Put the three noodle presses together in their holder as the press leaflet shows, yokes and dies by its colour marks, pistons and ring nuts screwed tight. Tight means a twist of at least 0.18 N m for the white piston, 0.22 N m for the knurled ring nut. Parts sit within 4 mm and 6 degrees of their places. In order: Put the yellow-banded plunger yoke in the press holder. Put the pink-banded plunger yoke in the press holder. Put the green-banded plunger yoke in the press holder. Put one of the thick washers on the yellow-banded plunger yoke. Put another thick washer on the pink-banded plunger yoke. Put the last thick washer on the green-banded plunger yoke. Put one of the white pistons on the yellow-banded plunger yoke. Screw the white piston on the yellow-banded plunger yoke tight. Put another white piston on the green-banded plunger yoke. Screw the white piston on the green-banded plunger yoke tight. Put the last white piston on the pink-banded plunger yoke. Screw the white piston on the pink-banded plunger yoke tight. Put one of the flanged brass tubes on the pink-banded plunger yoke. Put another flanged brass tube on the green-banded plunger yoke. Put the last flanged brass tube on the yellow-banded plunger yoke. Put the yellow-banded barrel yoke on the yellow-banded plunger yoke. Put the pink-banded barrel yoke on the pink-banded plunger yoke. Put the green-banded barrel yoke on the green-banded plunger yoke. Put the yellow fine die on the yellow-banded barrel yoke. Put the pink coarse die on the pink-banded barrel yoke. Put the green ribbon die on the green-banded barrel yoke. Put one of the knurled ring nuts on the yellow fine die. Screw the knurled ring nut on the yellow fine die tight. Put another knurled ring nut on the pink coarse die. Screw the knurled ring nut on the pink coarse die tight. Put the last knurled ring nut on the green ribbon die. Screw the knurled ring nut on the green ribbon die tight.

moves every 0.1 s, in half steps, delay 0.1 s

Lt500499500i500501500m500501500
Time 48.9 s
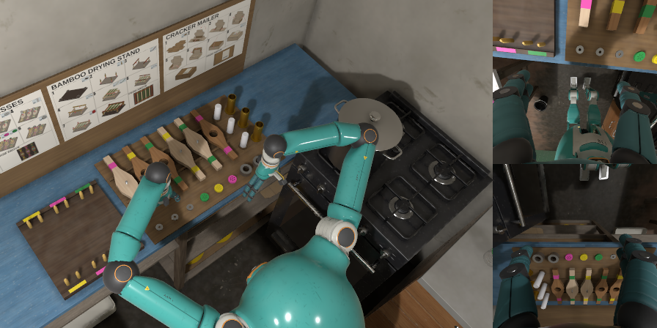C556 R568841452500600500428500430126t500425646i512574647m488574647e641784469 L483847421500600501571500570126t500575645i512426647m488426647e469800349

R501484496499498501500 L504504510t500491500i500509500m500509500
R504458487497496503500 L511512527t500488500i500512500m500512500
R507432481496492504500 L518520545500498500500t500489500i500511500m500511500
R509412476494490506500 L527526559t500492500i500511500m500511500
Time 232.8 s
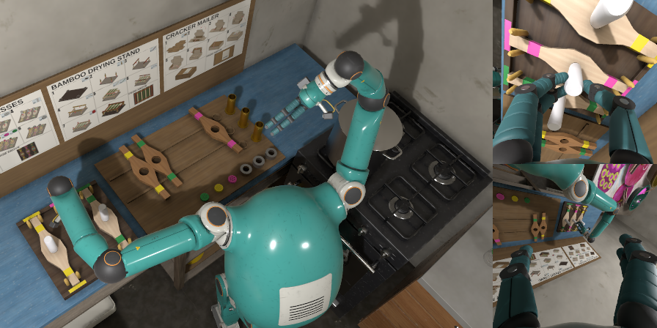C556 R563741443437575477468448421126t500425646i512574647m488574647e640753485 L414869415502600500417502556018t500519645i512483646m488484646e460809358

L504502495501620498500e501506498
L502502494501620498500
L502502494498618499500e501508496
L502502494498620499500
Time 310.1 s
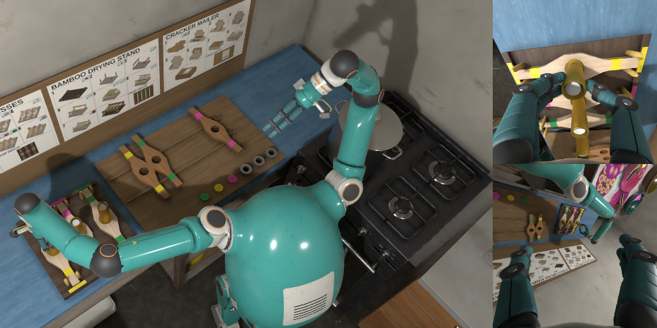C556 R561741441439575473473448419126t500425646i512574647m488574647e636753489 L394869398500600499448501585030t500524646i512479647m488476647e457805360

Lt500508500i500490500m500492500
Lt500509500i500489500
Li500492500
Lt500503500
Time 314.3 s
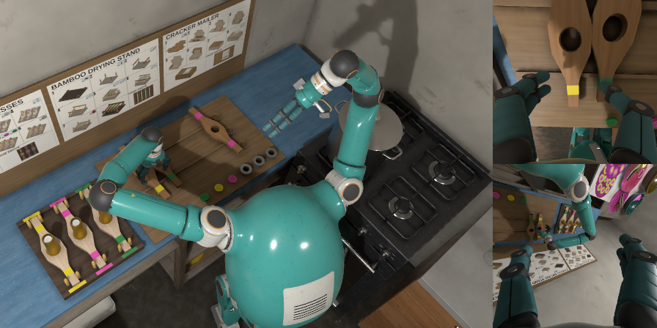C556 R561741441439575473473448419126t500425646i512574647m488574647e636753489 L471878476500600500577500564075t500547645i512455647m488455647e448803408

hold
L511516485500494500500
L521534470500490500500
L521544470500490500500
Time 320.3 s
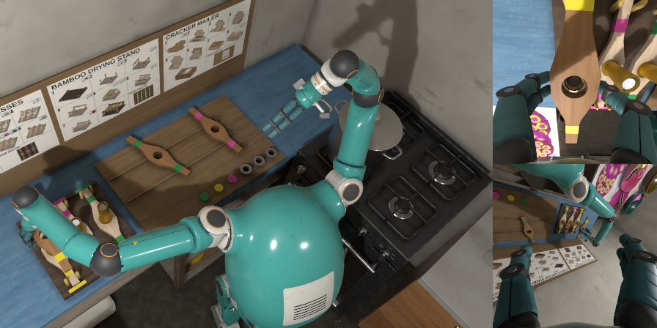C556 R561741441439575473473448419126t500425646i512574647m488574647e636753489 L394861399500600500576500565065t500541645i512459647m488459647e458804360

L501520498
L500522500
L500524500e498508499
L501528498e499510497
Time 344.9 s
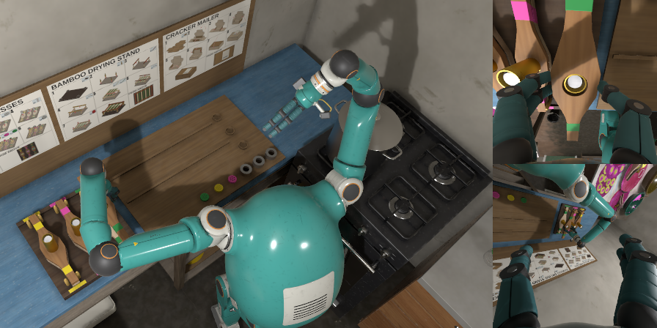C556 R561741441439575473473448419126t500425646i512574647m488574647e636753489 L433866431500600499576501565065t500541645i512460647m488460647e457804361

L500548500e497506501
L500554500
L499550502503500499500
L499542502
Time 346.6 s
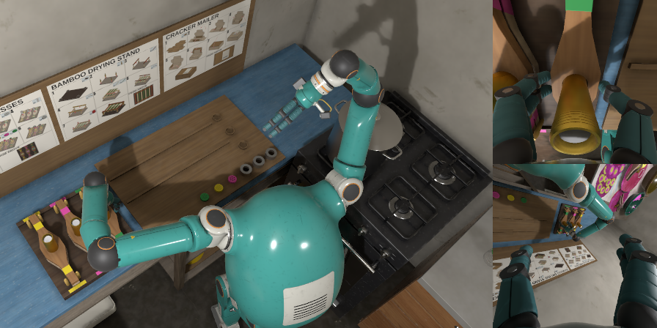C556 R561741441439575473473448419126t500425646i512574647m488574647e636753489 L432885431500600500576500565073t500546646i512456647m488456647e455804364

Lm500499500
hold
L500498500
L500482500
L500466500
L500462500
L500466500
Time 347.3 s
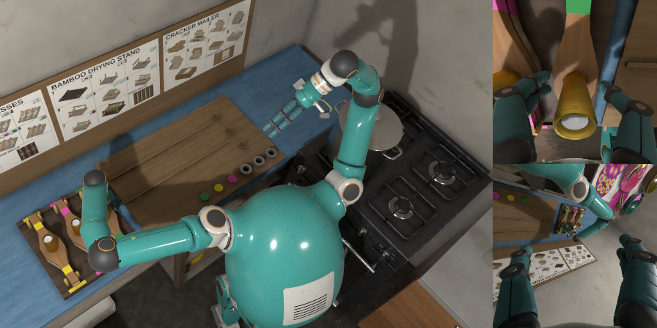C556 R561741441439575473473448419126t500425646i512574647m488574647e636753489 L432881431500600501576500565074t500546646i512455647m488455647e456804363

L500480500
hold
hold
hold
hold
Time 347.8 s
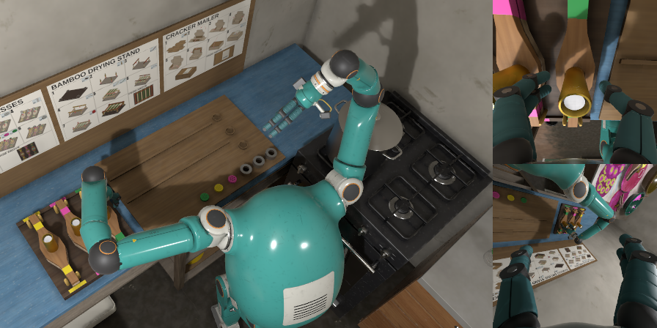C556 R561741441439575473473448419126t500425646i512574647m488574647e636753489 L432877431500600500576500565074t500546646i512455647m488455647e456804362

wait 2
L499502497
hold
L500500500
hold
L500486500t500492500i500508500m500508500
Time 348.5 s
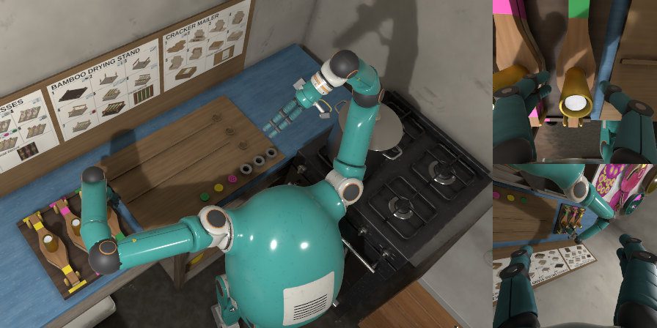C556 R561741441439575473473448419126t500425646i512574647m488574647e636753489 L432877431500600500576500565074t500546646i512455647m488455647e456804362

L500462500t500488500i500512500m500512500e502506494
L503438503499498502500t500489500i500511500m500511500e502506494
L508422506t500495499i500504499m500504499e501502498
L532436516500494500500t500497500i500503500m500503500e498498504
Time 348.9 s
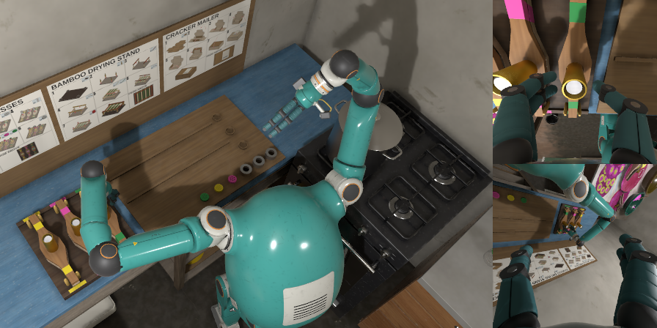C556 R561741441439575473473448419126t500425646i512574647m488574647e636753489 L433867432499600500576500565052t500535646i512466647m488466647e457805361

L568466530501484498500t500495499i500504499m500504499e495498513
L589494541498480499500t500490498i500508499m500508499
L596508544498478499500t500501500i500500501m500500501
L595514544500478500500t500504501i500498501m500498501
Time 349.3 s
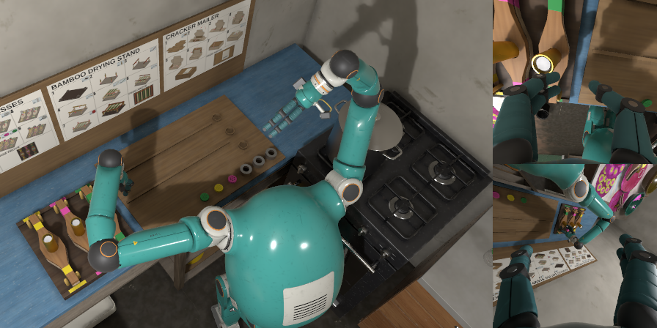C556 R561741441439575473473448419126t500425646i512574647m488574647e636753489 L448861439499600500567500574040t500528644i512471646m488471646e456804364

L595520542501478498500
L595522542501478498500
L595522544500478500500i500499500m500499500
L593522543500478500500
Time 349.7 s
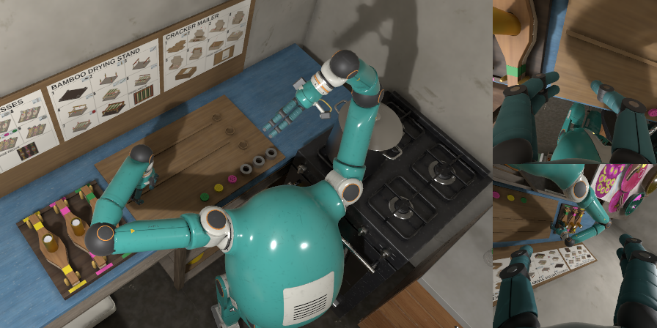C556 R561741441439575473473448419126t500425646i512574647m488574647e636753488 L469865448499600500554500584048t500533645i512469647m488469647e452802374

L594524544501478498500e484490591
L595524544501478498500e490488602
L593522543500478500500
L593524541500478500500
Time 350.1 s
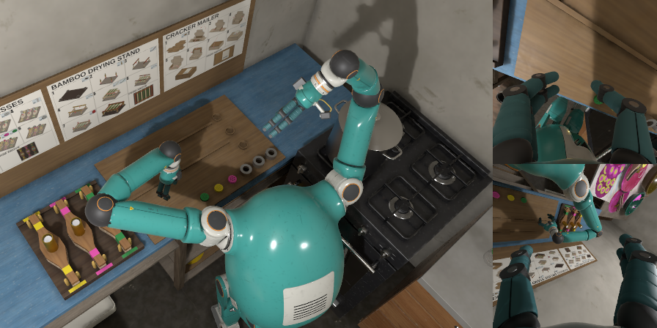C556 R561741441439575473472449419126t500425646i512574647m488574647e636753488 L490870458499600500540501592048t500533645i512468647m488468647e448800395

L595522542501478498500
L595522544501476498500e526496621
L593522543500476500500e538496622
L593524543500478500500e545500616
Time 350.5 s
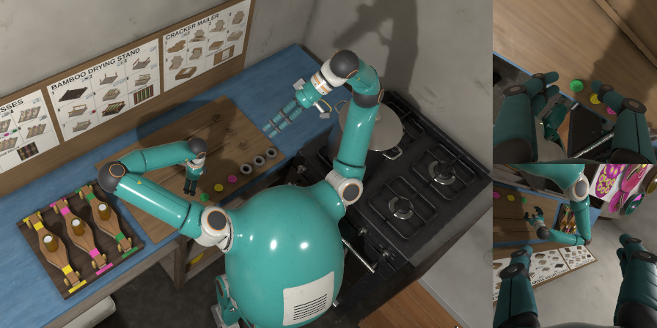C556 R561741441439575473472449419126t500425646i512574647m488574647e636753488 L511875467500600500523500597048t500533645i512468647m488468647e452799422

L589524541501480498500
L575524533503482499500
L551528523502488501500
L527524513500494500500
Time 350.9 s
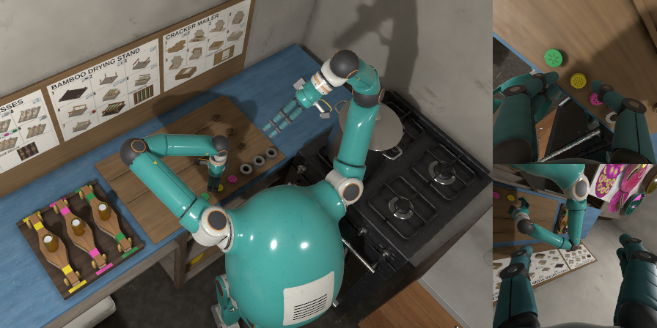C556 R561741441439575473473448419126t500425646i512574647m488574647e636753489 L529881475499600500509500600048t500533645i512468647m488468647e463801446

L509512504
hold
hold
hold
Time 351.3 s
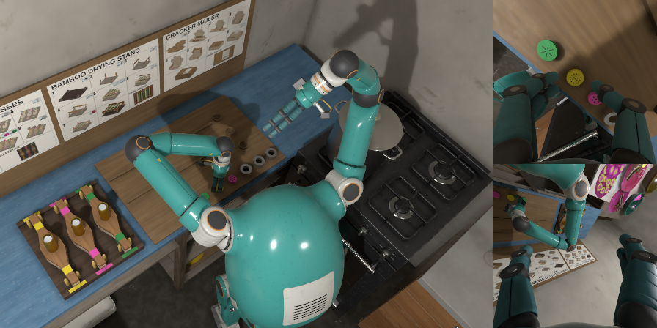C556 R561741441439575473473448419126t500425646i512574647m488574647e636753489 L531883476500600500508500600048t500533645i512468647m488468647e466803450

hold
L507520503
L514540504
L510546502
L502540501
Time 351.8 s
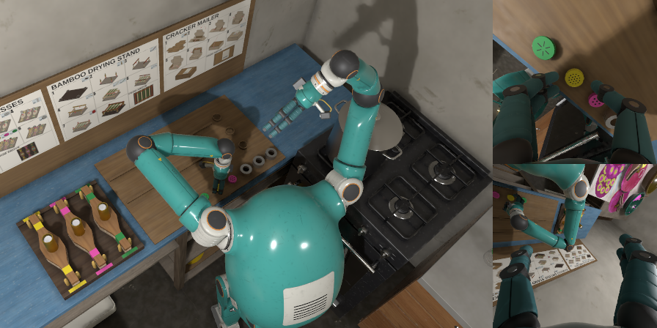C556 R561741441439575473473448419126t500425646i512574647m488574647e636753489 L533887477500600500508500600048t500533645i512468647m488468647e467806453

L500524500e500506504
Le500496500
hold
hold
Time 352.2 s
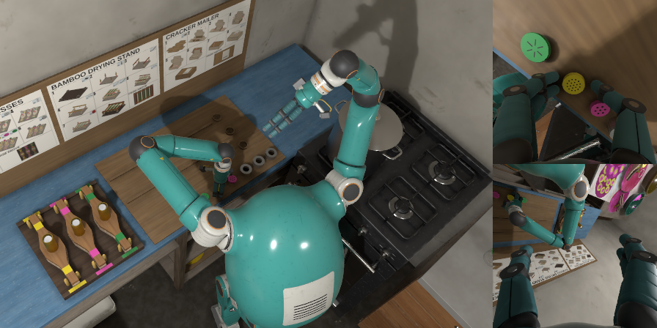C556 R561741441439575473473449419126t500425646i512574647m488574647e636753489 L533893477500600500508500600048t500533645i512468647m488468647e468808454

Lt500496500i500504500m500504500
Lt500495500i500505500m500505500
Lt500495500i500505500m500505500
Lt500495500i500505500m500505500
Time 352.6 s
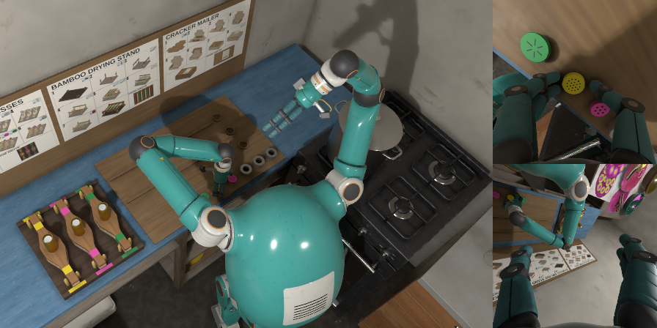C556 R561741441439574473473448419126t500425646i512574647m488574647e637752489 L533893477500600500508500600043t500531646i512471647m488471647e468809454

Lt500495500i500505500m500505500
Lt500495500i500505500m500505500
Lt500495500i500505500m500505500
Lt500495500i500505500m500505500
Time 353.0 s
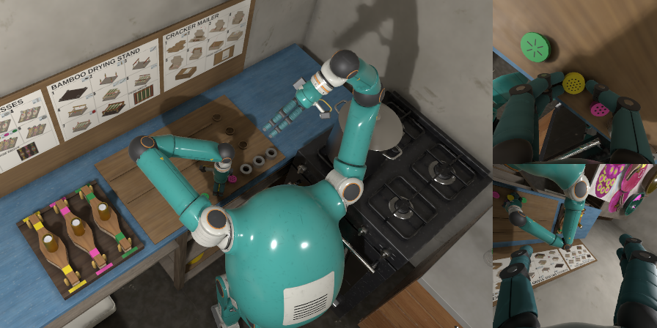C556 R561741441439574473473448419126t500425646i512574647m488574647e637752489 L533893477500600500508500600031t500525645i512477647m488477647e468809454

Lt500499500i500501500m500501500
Lt500495498i500504498m500504498
Lt500490496i500507497m500508497
Lt500486495i500510497m500510497
L498496499
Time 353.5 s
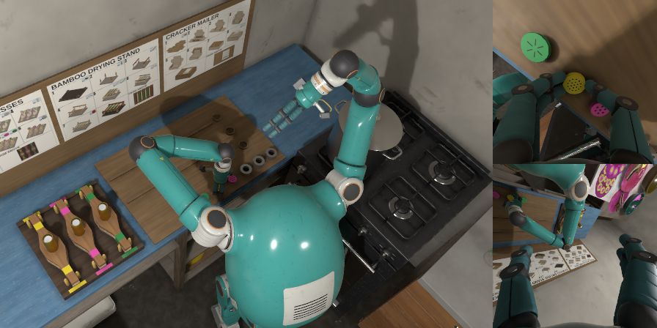C556 R561741441439575473473448419126t500425646i512574647m488574647e637752489 L533893477500600500508500600027t500523645i512479646m488479646e468808454

L493476497
L479456493m500510497
L446456484
L416464474
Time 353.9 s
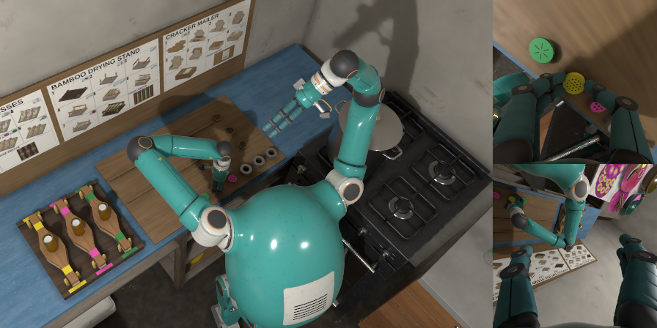C556 R561741441439574473473448419126t500425646i512574647m488574647e637752489 L531888476500600500508500600026t500522645i512479646m488479646e466805451

L402470470
L401472467
L401472467500500500500
L402472466
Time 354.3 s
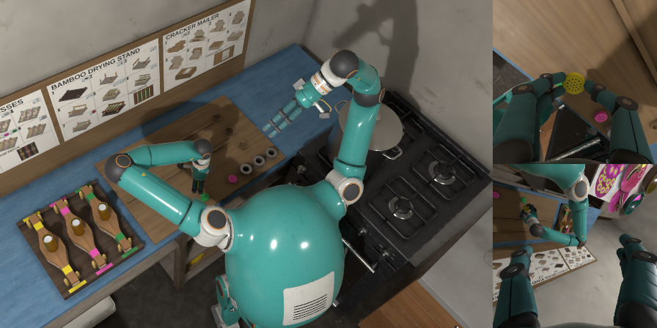C556 R561741441439574473473448419126t500425646i512574647m488574647e637752489 L511881470500600500508500600026t500522645i512479646m488479646e453802428

L403472462
L405472458
L405470452
L409470447
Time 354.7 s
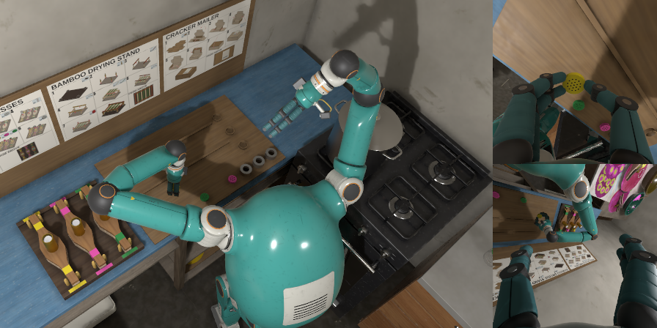C556 R561741441439574473473448419126t500425646i512574647m488574647e637752489 L489874461500600500508500600026t500522645i512479646m488479646e448801401

L413472444
L412472442e520512400
L413472442
L413470444500500500500
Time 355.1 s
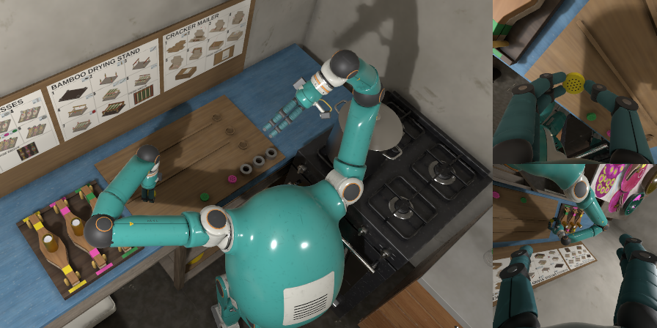C556 R561741441439574473473448419126t500425646i512574647m488574647e636753489 L469868449500600500508500600026t500522645i512479646m488479646e451802377

L412470442
L413474442
L413476444
L412478442e519510465
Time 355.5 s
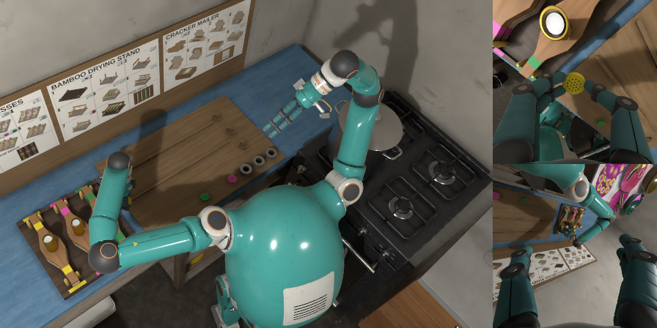C556 R561741441439574473473448419126t500425646i512574647m488574647e636753489 L450861436500600500508499600026t500522645i512479646m488479646e457804362

L410482441e514514471
L408484440
L410486441
L408488440
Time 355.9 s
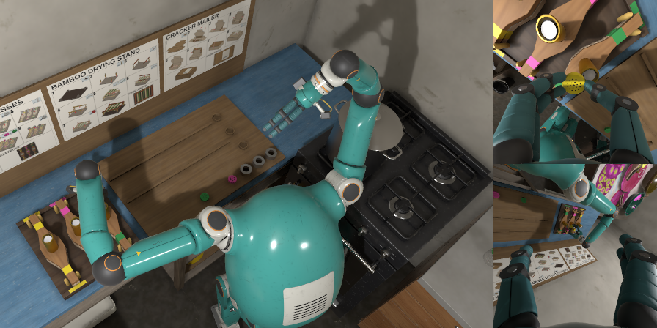C556 R561741441439574473473448419126t500425646i512574647m488574647e636753489 L430857422501600500508500600026t500522645i512479646m488479646e460806355

L410486441e499500502
L412486442e494502508
L413488442e489498517
L416490446e486496522
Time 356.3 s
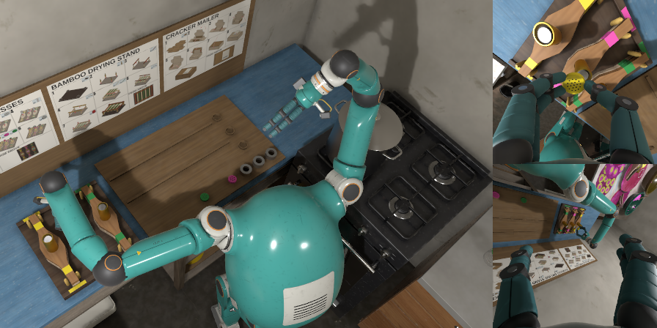C556 R561741441439574473473448419126t500425646i512574647m488574647e636753489 L410854409501600500507500600026t500522645i512479646m488479646e460806356

L435502458
L459514474
L480510490
hold
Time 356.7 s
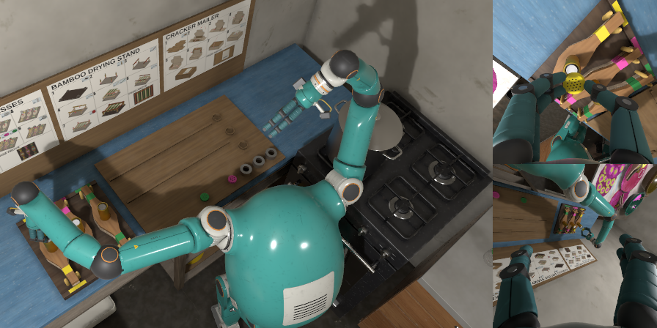C556 R561741441439575473473448419126t500425646i512574647m488574647e636753489 L395855399501600500508500600026t500522645i512479646m488479646e457805360

hold
hold
L500514500
L501528498
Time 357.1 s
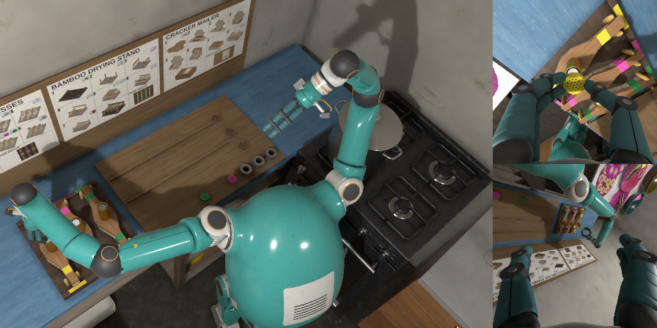C556 R561741441439574473473448419126t500425646i512574647m488574647e636753489 L395855399500600500508500600026t500522645i512479646m488479646e457805360

L503530499
L503528499
L503520499499500502500
L501514498
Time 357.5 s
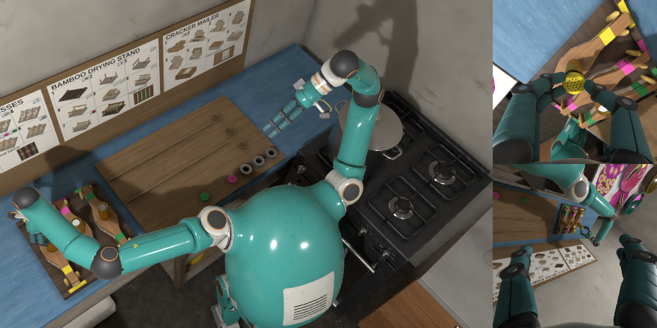C556 R561741441439575473473448419126t500425646i512574647m488574647e636753489 L395861399500600500508500600026t500522645i512479646m488479646e458805359

L500510500
L500508500
L500506500
hold
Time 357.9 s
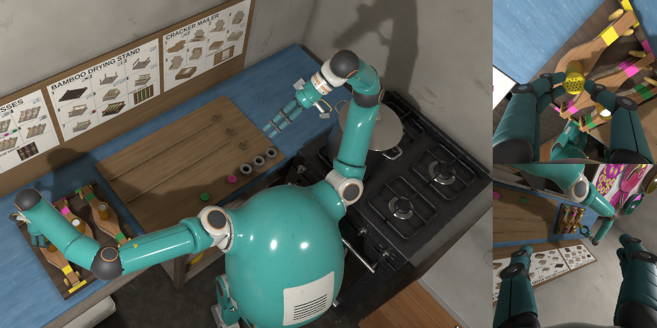C556 R561741441439575473473448419126t500425646i512574647m488574647e636753489 L395863399499600499508501600026t500522645i512479646m488479646e458805359

hold
Lt500491497i500507498m500507498
Lt500497499i500503499m500503499
Lt500501500i500499500m500499500
Lt500502500i500498500m500498500
Lt500503500i500497500m500497500
Lt500504500i500496500m500496500
Lt500508500i500491500m500491500
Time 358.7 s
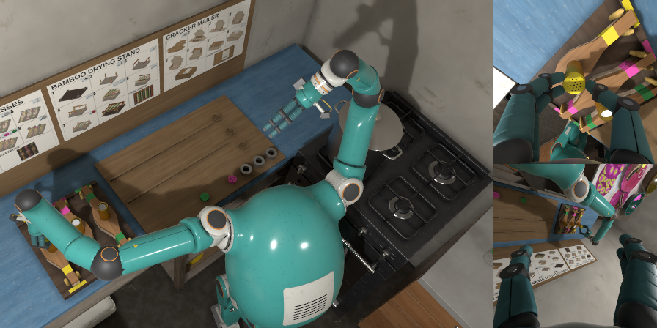C556 R561741441439575473473448419126t500425646i512574647m488574647e636753489 L395864399499600499508501600031t500525645i512477646m488477646e458805359

hold
Lt500505500
hold
hold
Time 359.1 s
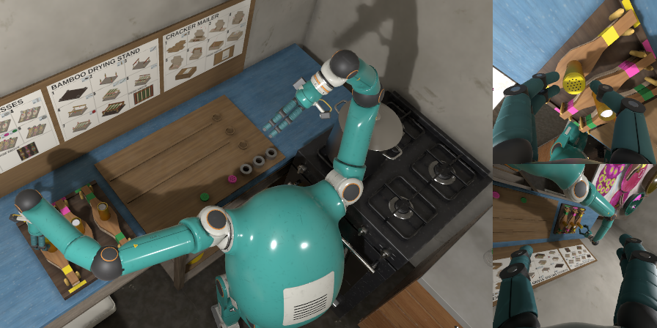C556 R561741441439575473473448419126t500425646i512574647m488574647e636753489 L395864399499600499508501600048t500533645i512468647m488468647e458805359

hold
L501496503
L507476505
L519458512
L548470531e509506484
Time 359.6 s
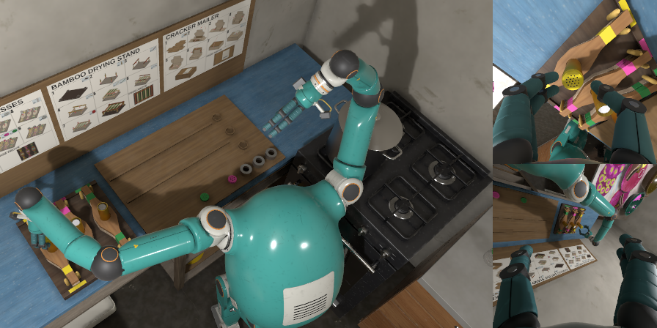C556 R561741441439575473473448419126t500425646i512574647m488574647e636753489 L396860399499600499508501600048t500533645i512468647m488468647e458805359

L576490551e510510480
L589502561e509506484
L591504562501500498500e507502488
L594506561e504498495
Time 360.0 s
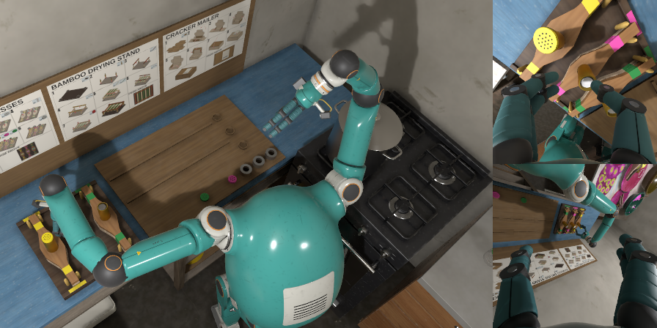C556 R561741441439575473473448419126t500425646i512574647m488574647e636753489 L413858411499600499508501600048t500533645i512468647m488468647e460806355

L592508560e498500504
L589508561e493498512
L591508562e488496519
L592512560e485494526
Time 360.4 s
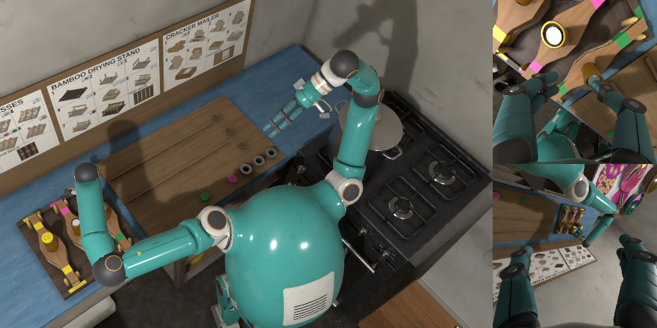C556 R561741441439575473473448419126t500425646i512574647m488574647e636753489 L433860424499600499508501600048t500533645i512468647m488468647e460806355

L592514560e482492534
L590516559e477496540
L589516561
L590518559
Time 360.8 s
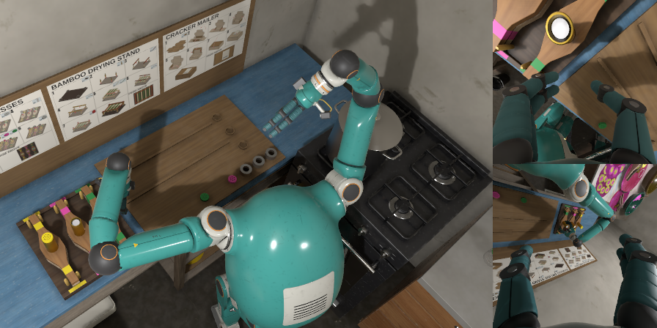C556 R561741441439575473473449419126t500425646i512574647m488574647e636753489 L453863438499600500508501600048t500533645i512468647m488468647e456805362

L588520558
L590518559
L588518558
L588516558
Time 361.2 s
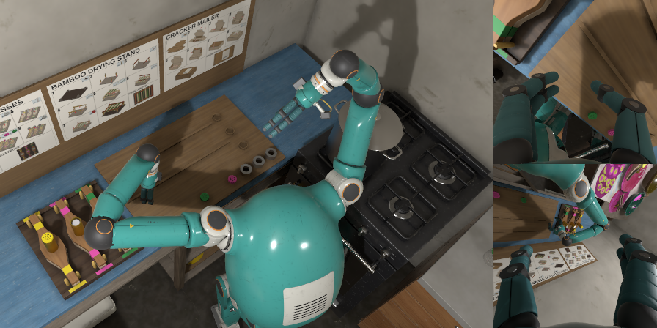C556 R561741441439575473472448419126t500425646i512574647m488574647e636753489 L473867451499600499508501600048t500533645i512468647m488468647e450802379

L591516557501500498500
L593518554e500490615
L593518552e510486617
L595518548e522488620
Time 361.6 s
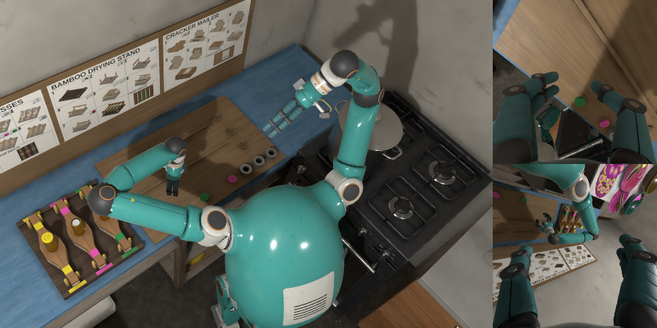C556 R561741441439575473472448419126t500425646i512574647m488574647e636753489 L494871463499600499508501600048t500533645i512468647m488468647e448800403

L596518546
L597518547
L597518547
L596518546
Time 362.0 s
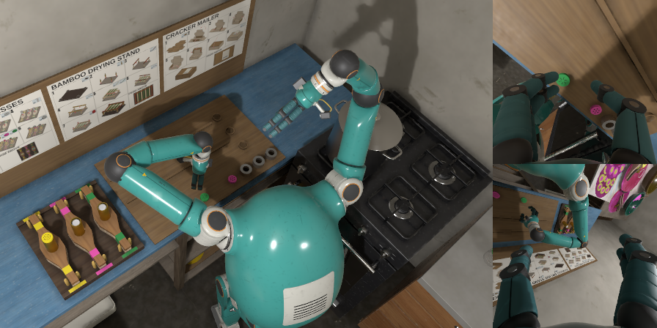C556 R561741441439575473472449419126t500425646i512574647m488574647e636753489 L516875474500600500508501600048t500533645i512468647m488468647e455798430

L596518544e568504602
L595518544e574504593
L588518543e573508580
L567524532
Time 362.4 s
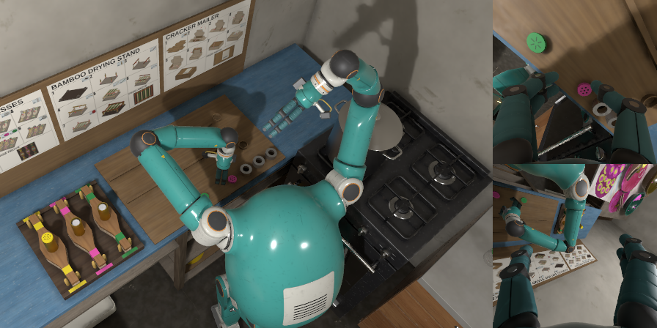C556 R561741441439575473473449419126t500425646i512574647m488574647e636753489 L537879484500600499508501600048t500533645i512468647m488468647e470800453

L540528519
L518516510
hold
L500500500
